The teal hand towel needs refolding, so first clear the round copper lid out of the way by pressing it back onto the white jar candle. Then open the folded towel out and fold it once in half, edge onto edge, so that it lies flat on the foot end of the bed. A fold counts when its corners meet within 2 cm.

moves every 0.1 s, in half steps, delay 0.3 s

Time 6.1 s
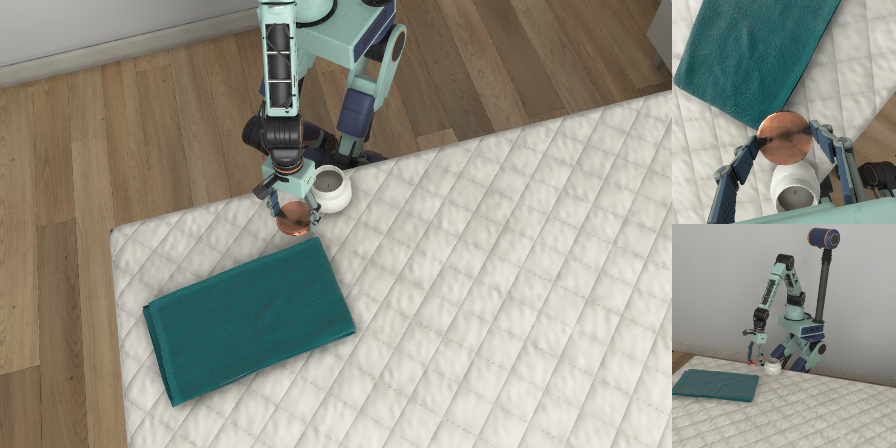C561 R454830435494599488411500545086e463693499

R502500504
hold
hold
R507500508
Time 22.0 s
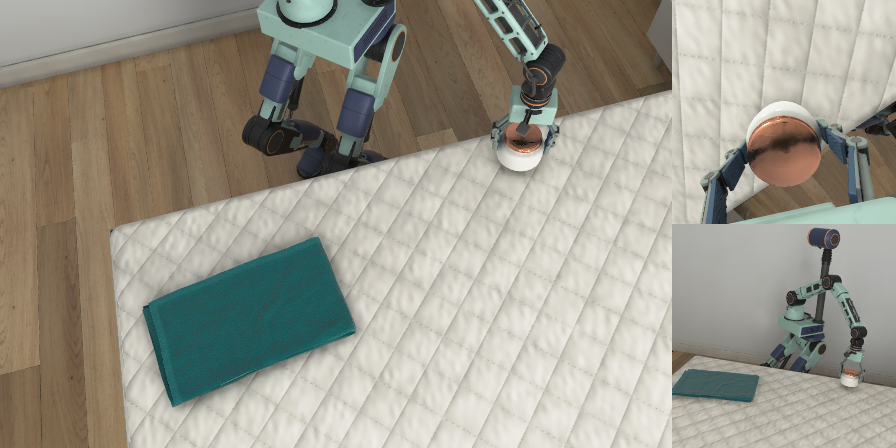C561 R589841482499600500401499515105e531717519

R554520510
R523528504
R505526499
R503518499500500500532
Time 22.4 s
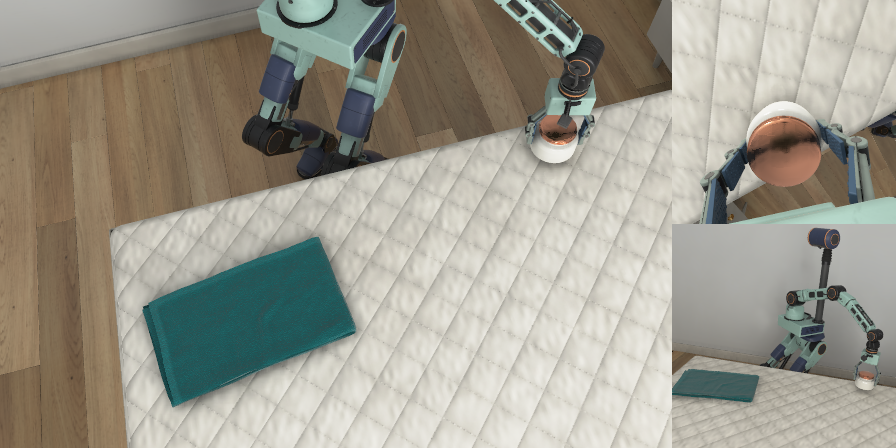C561 R610842487499600500400499507105e540733522

R501508498
hold
hold
hold
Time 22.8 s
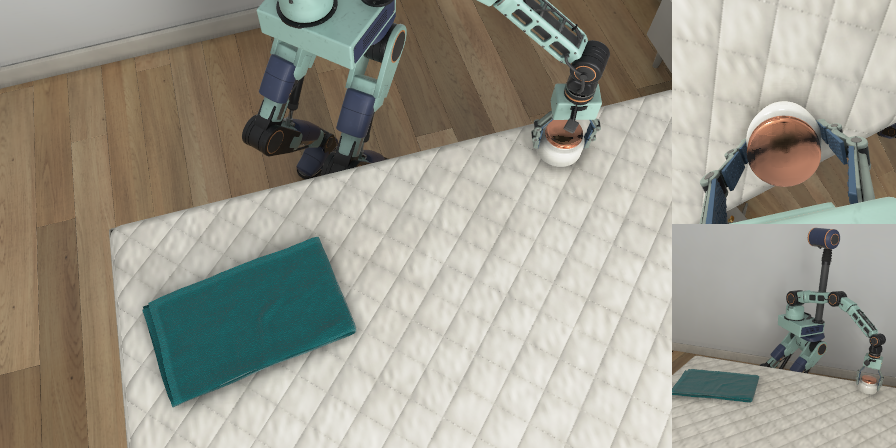C561 R613848487500600500400500506105e542740522

hold
hold
hold
R500488500
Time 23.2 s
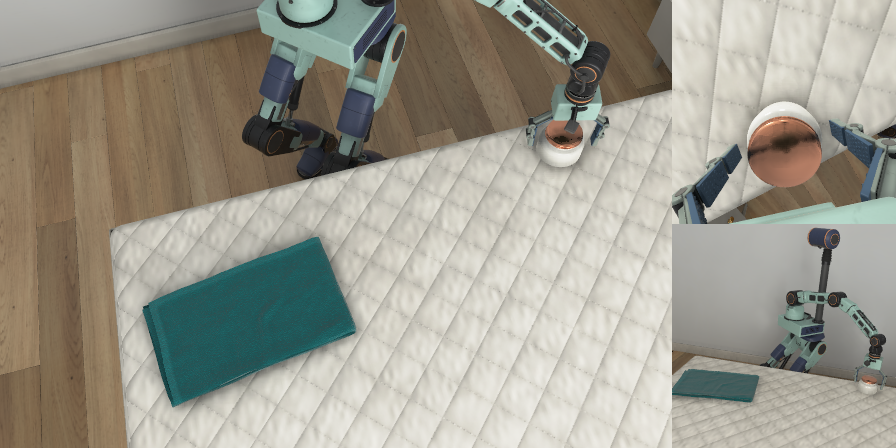C561 R613849487500600500400500506137e542740522

R500472500
R500444500
R496422500
R482416492500498500500
R462424482
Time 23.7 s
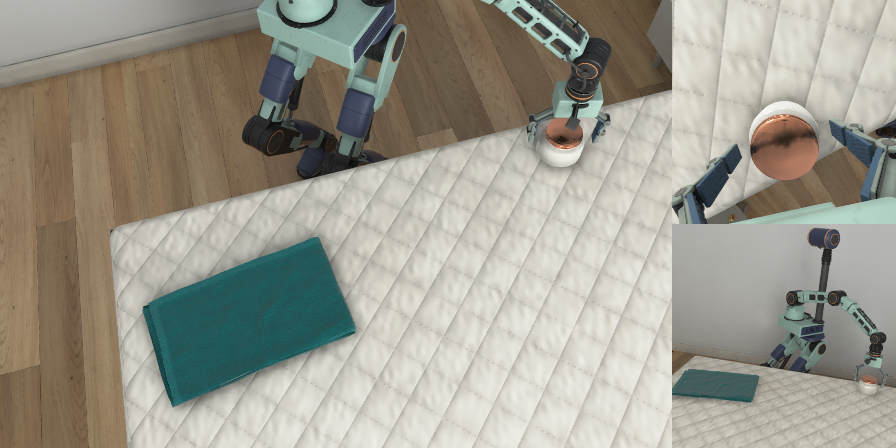C561 R613844487500600500400500506137e541738522

R435452469500496500500
R415486460500494500500
R406504455502494501500
R405504457501494503500
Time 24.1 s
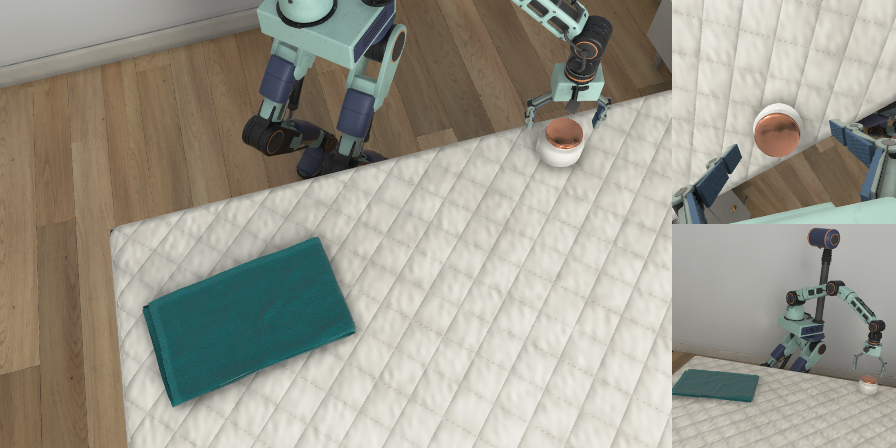C561 R607827484501600499400501505138e537724523

R403504456499494502500
R404504454500494500500
R406504455502494501500
R406504455501494503500
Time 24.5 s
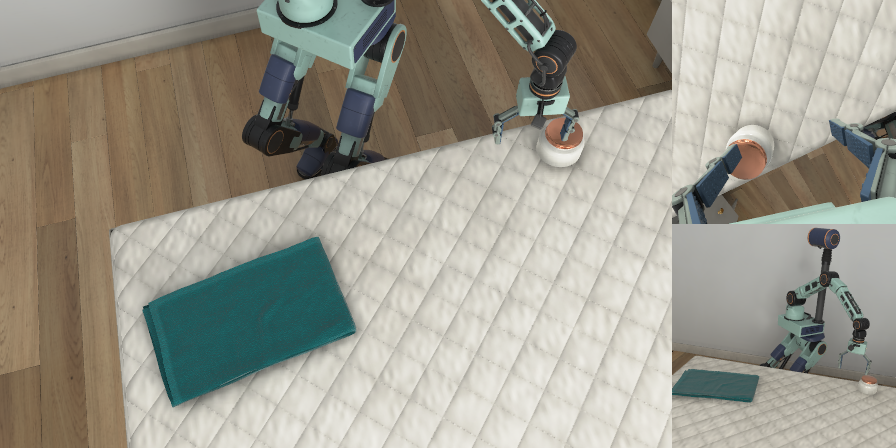C561 R586827475501600500400501500137e526711518

R405504457499494502500
R405504457499494502500
R403504456500494500500
R405504457500494500500e459486479
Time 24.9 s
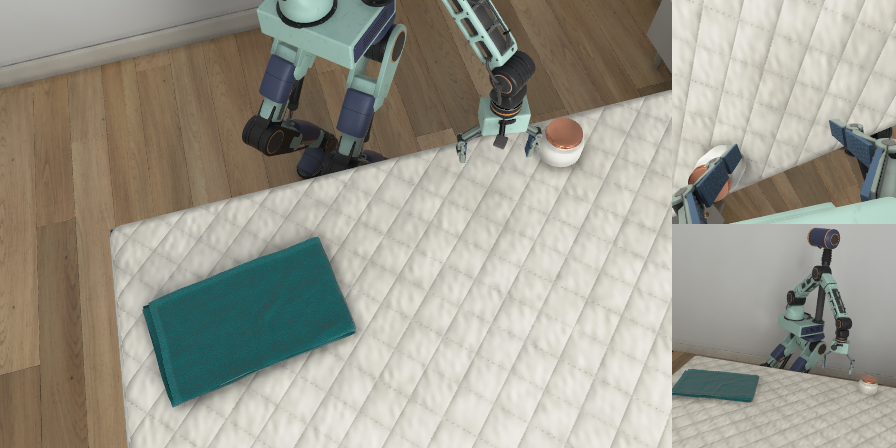C561 R565828465501600500400501495137e515704512

R405504457501494503500e459490479
R406504455501494503500e457494475
R404504454500496500500
R405504457500496500500
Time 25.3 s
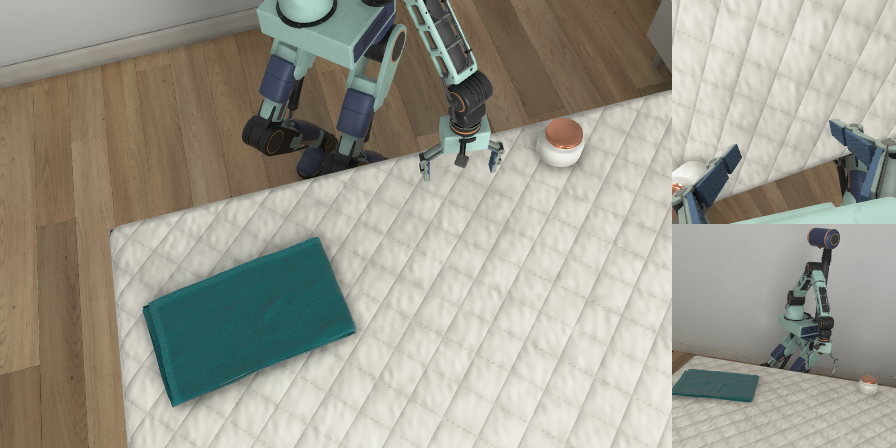C561 R544829455501600500401501490137e505700507

R405504457499494502500
R408504456499494502500
R405504457500494500500
R403506456500494500500
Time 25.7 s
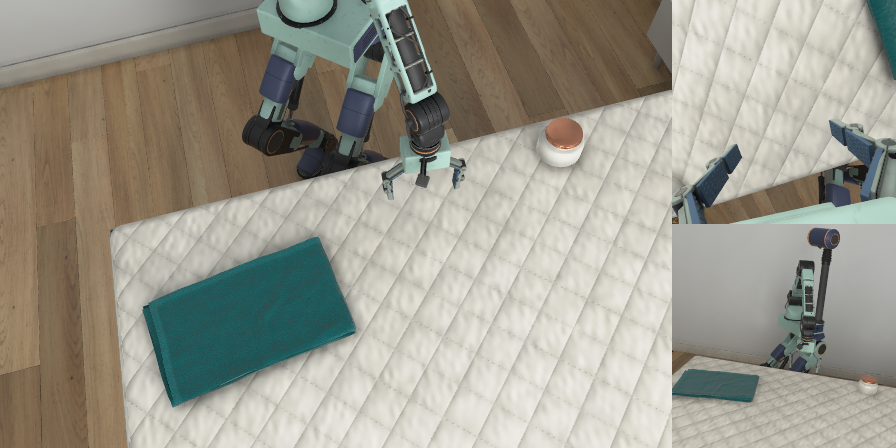C561 R523830445501600500401501486137e494699501

R403506456499494502500
R406504455499494502500
R404504454500494500500
R403504456500494500500
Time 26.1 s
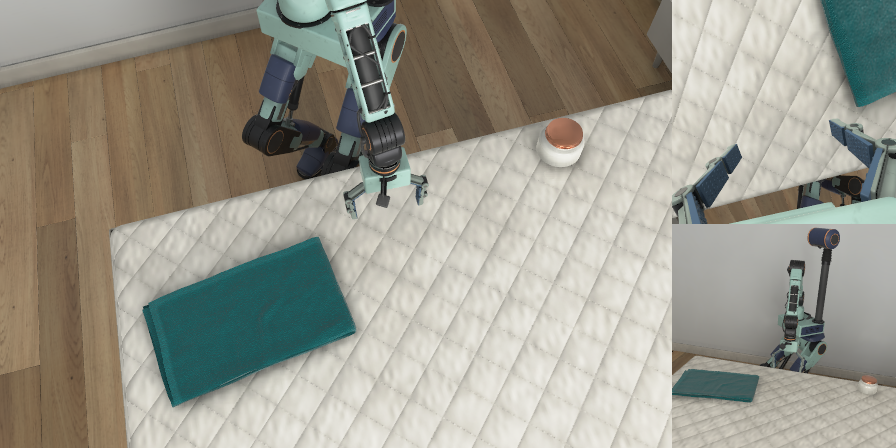C561 R502831435501600500402501481137e482699495

R405504457499494502500
R406504455499494502500
R406504455500494500500
R405504457500494500500
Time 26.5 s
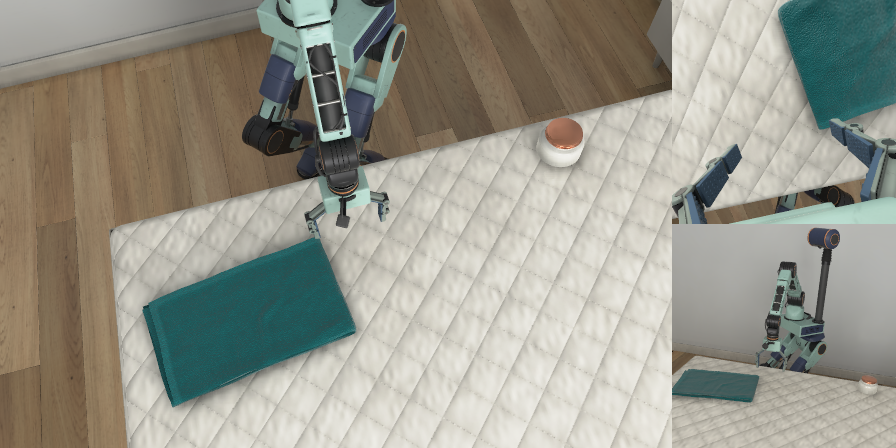C561 R484832427501600500403501477137e471702490

R405504457499494502500
R403506456499494502500
R406506455499494502500
R406504455499494502500
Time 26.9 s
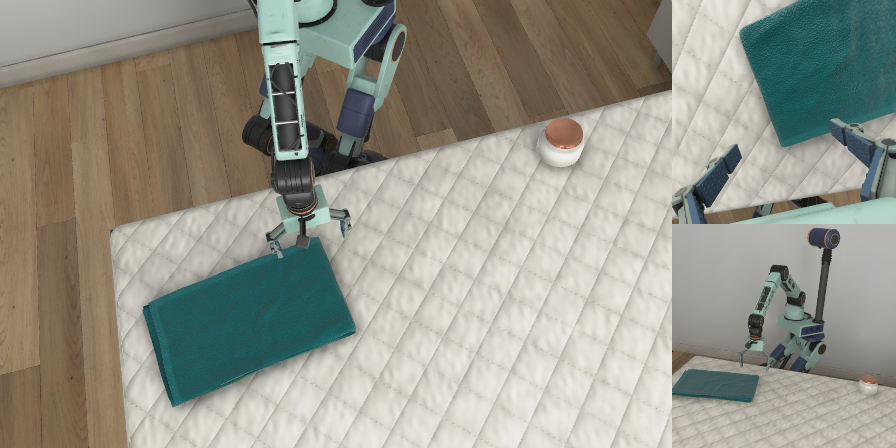C561 R460833416501600501404501471137e459708486

R406504455498494499500
R405510457498494499500
R413528459499494502500
R424546463499496502500
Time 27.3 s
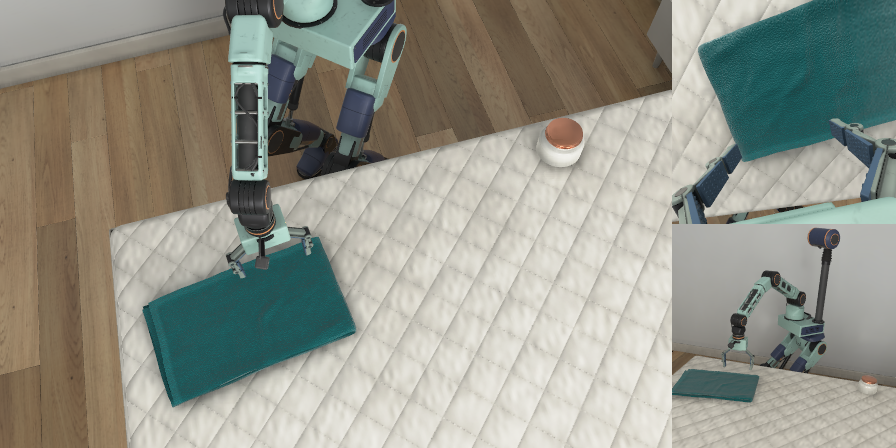C561 R439834406500600501406501467137e448717481

R453564477499498502500
R483570493
R499560497
R501548498
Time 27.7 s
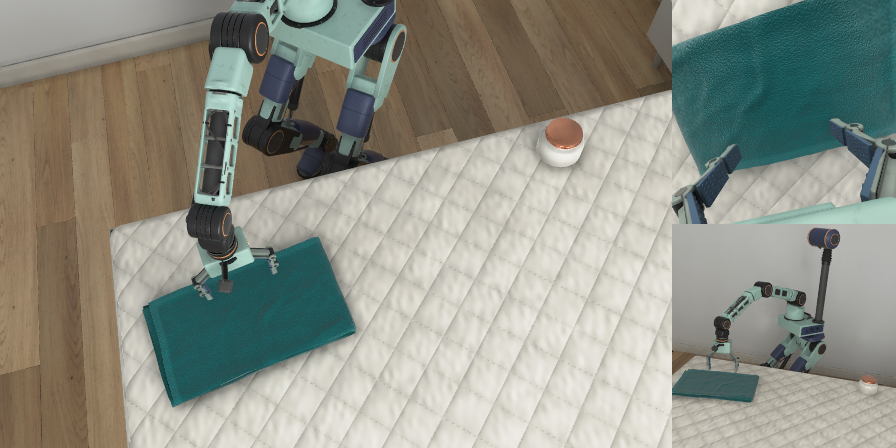C561 R421841398501600501407501464137e438734477

R501536498
R502526501
R502520501
hold
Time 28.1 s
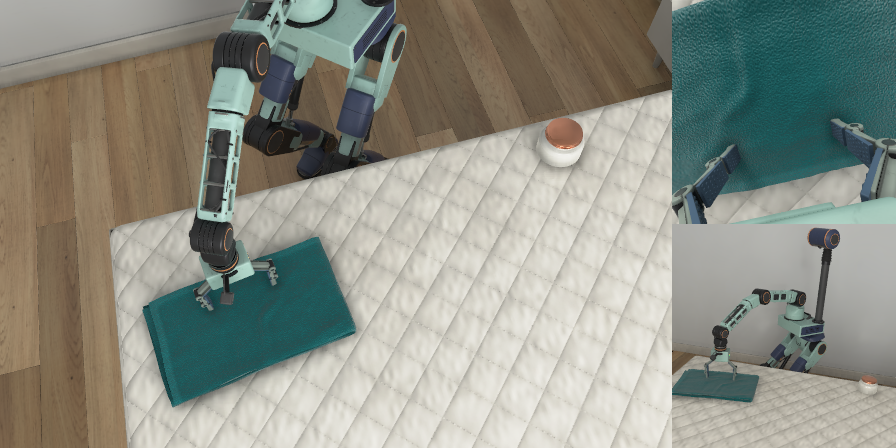C561 R421853397500600501407500463138e437745474

hold
R502516504
R502516508
R500518516
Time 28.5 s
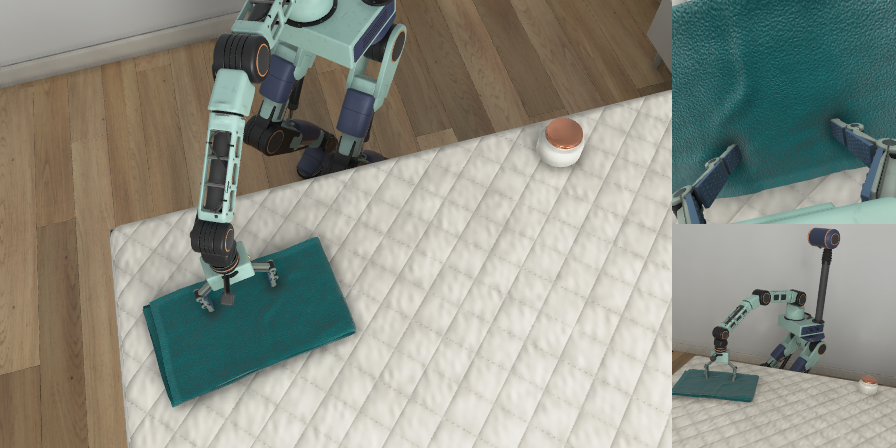C561 R420854397500600500407500463138e437746474

R497518529
R494516543
R493516552
R494516550
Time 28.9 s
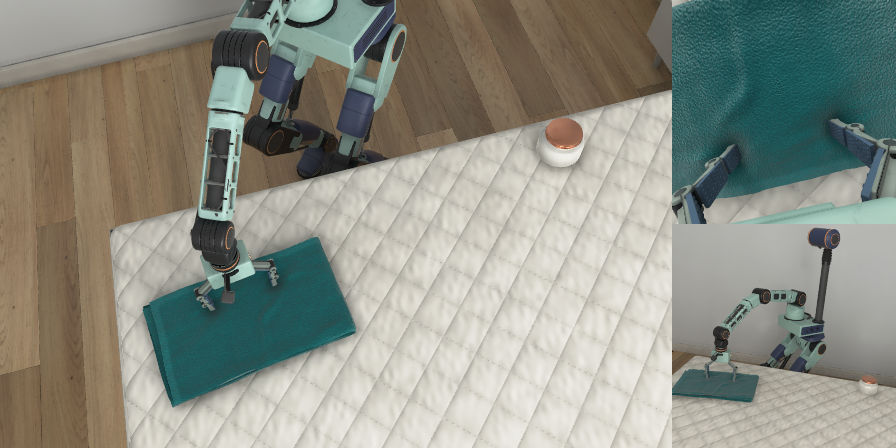C561 R421854398500600499407500463138e437744475

R496516544
R495514532
R497514521
hold
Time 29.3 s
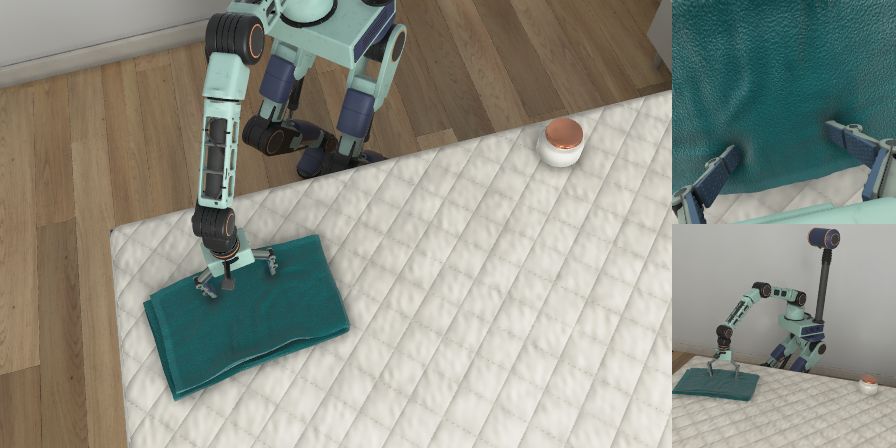C561 R420854404499600498407499463138e436736477

hold
hold
R498514524504504498500
R497516537504508498500
